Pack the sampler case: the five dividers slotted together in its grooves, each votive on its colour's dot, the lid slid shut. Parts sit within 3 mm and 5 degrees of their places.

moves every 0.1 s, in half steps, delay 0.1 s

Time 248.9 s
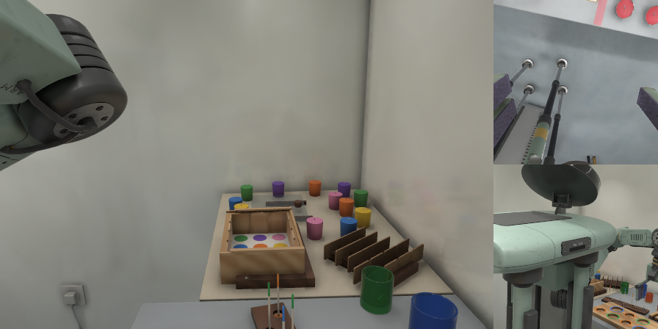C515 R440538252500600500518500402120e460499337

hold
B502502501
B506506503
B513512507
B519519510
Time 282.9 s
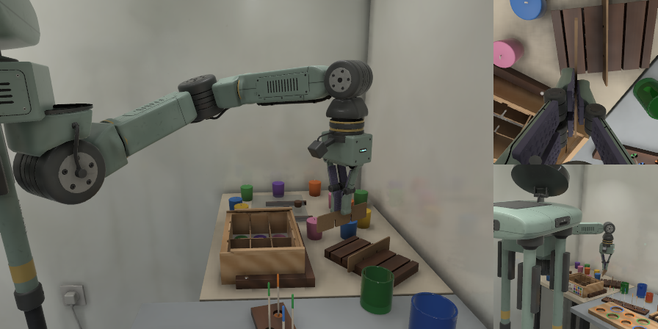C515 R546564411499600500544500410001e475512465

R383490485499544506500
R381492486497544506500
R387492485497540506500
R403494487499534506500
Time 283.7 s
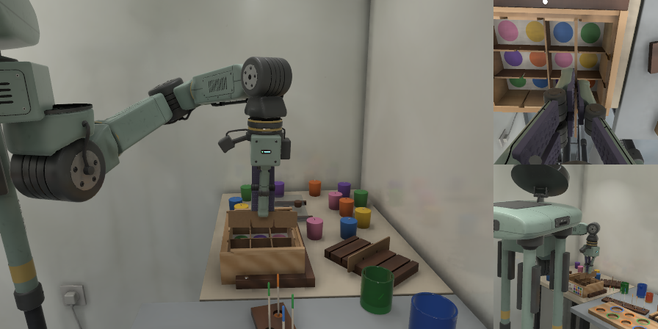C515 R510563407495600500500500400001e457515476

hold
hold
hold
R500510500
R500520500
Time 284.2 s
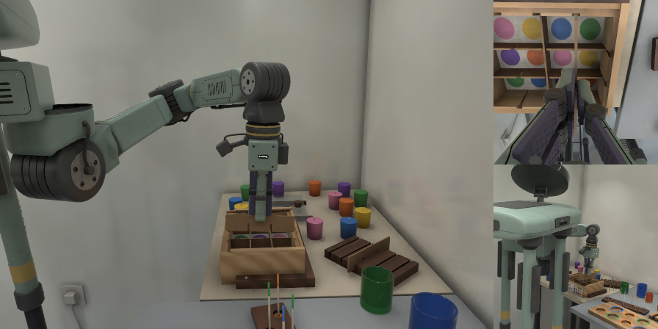C515 R510564407494600500499500400001e457515476

R500522502
R502518502
R504512499
R504506499e500496500
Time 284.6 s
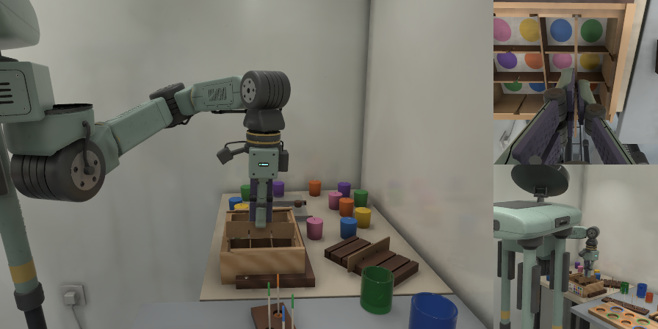C515 R510568407494600500499500400001e457517477

R502506500499500496500
R500506500499500492500
R496510501501500492500
R496514501501500494500
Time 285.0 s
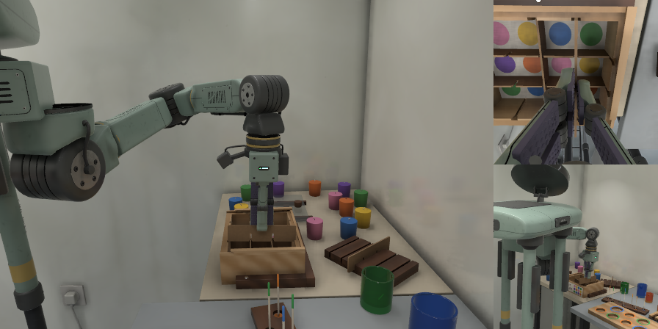C515 R510570407499600500499500400001e455517477

R498520500
R498528500
R500532500
R500532500
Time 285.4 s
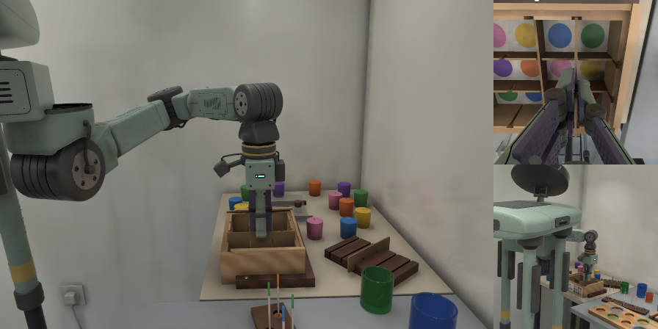C515 R510575407500600500499500400001e455520478

R500526500
R498518500
R500508500
hold
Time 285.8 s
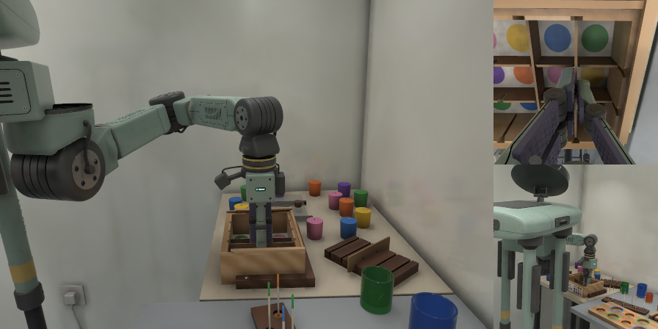C515 R510580407500600500499500400001e455522478

hold
R500500500500500500510
R500500500500500500507
hold
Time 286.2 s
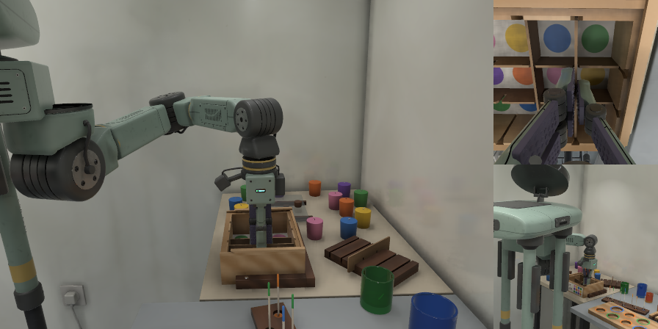C515 R510580407500600500499500400008e455522478

hold
R500498500
R498486502
R499474504
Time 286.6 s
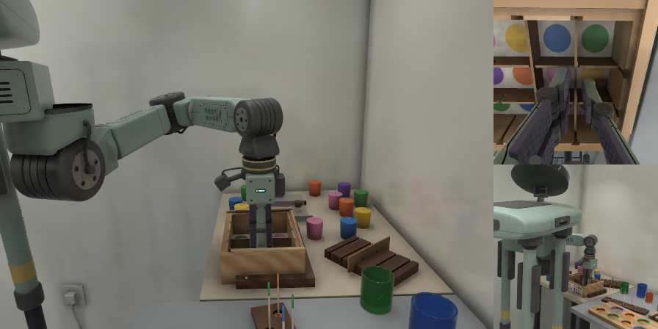C515 R510579407500600500499500400013e455521478

R500482514
R501500520
R500514514
R501518504
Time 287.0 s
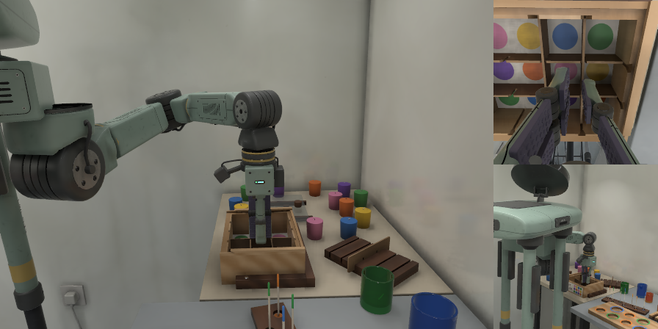C515 R510577410500600500499500400013e452521479

R500518500
R500518500
hold
hold
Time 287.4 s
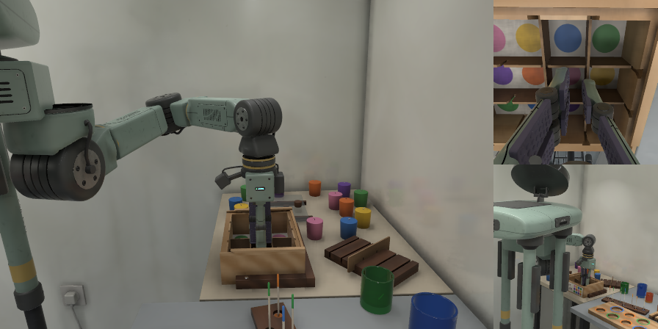C515 R510580410500600500499500400013e452522479

R500484500
R500462500500500500509
R506448499
R514450498500496500500
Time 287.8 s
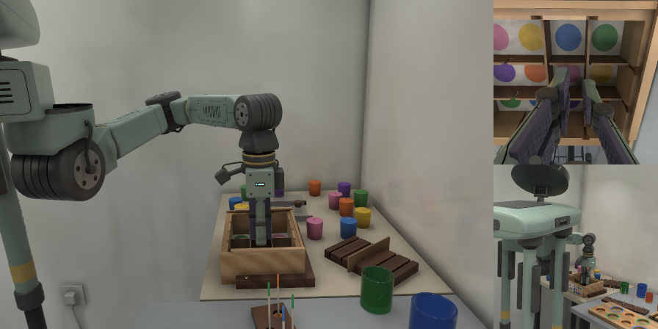C515 R510575410500600500499500400014e452519479

R533466494500488500500
R555484489500478500500
R585494485500466500500
R605498482500458500500
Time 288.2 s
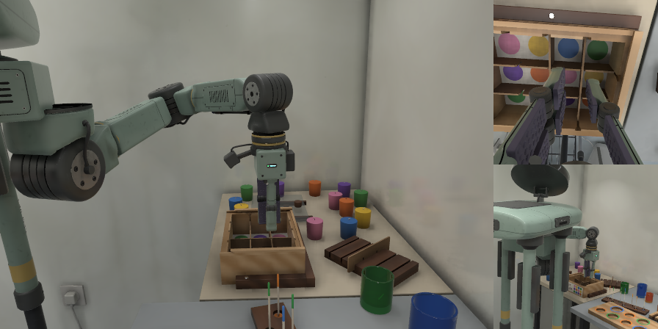C515 R518569408500600500511500401022e461515474

R614500479500454498500
R614500479500454498500
R607498482500458498500
R595498483500462498500
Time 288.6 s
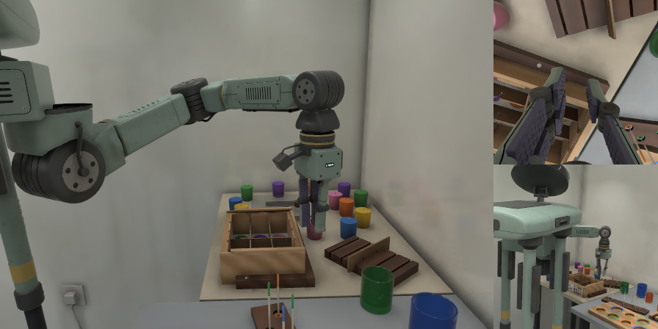C515 R542568403499600500542500409022e478513463

R567500489500474498500
R541500492500484498500
R522500497502490498500
R510500499
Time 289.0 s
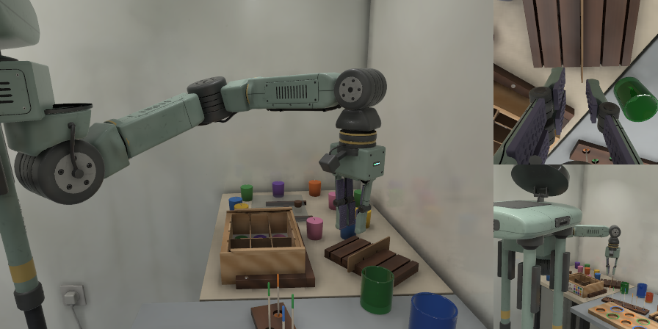C515 R555568401499600499557500418022e485513457

hold
hold
hold
R515512510500500500495
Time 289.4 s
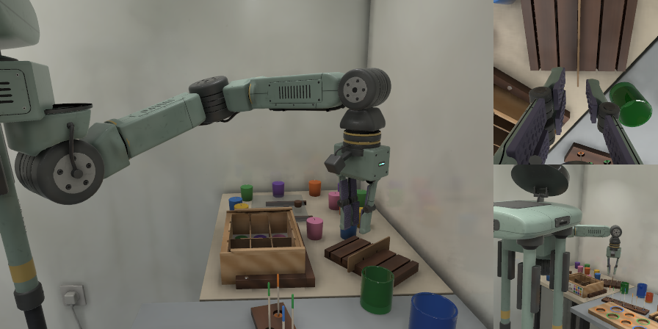C515 R555568401500600500558500419022e485513457

R531524520
R537536523
R535538524
R526538517
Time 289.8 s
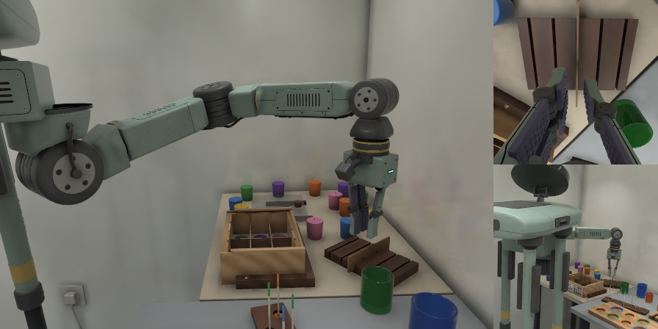C515 R562575405500600500558500419017e488517456

R513536508500500498500
R506534503
R500528502500500500483
R500516500500500500500
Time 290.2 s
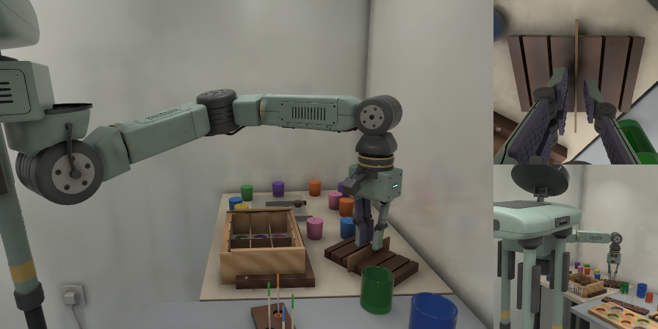C515 R564582407500600500558500419012e488521456

R500506498
hold
hold
hold
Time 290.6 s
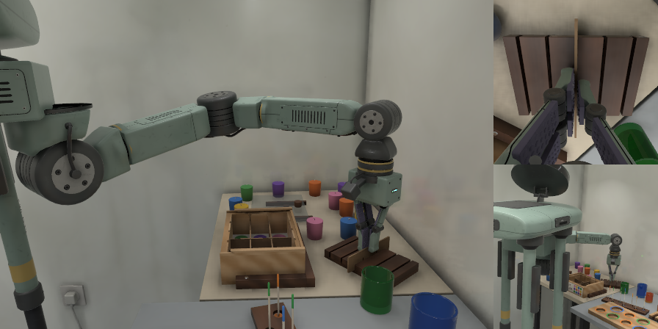C515 R564583406500600500558500419002e488521456

hold
hold
R500496500
R500472500
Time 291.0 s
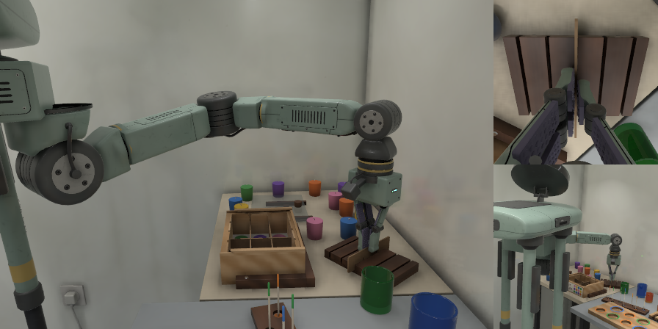C515 R564582406500600500558500419001e488521456

R500444502
R496426503
R490428503500502500500
R473444510500508502500
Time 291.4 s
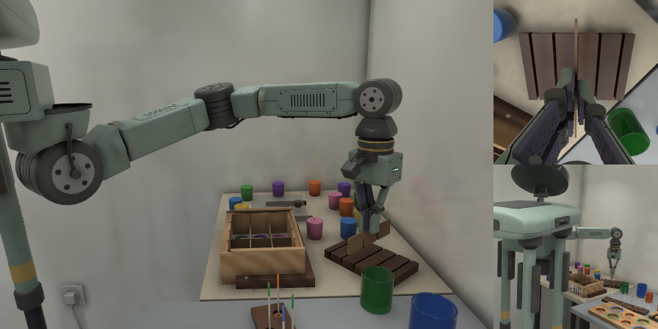C515 R563569407501600500558500418001e487515455

R452466518500518502500
R420482533499528504500
R397490542499534504500
R381492548499538504500
